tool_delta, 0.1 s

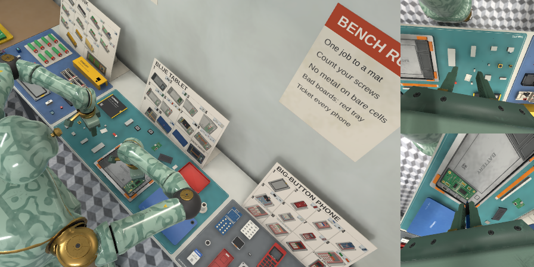R -53 1213 552, 17 99 3, -17 0 99, 11. L -278 1197 739, 0 100 0, -59 0 81, 43. Base. Camera 1282, 13 84 53, 99 -15 0

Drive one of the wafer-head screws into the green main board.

R501502504504501519489 L499500500 B500500500
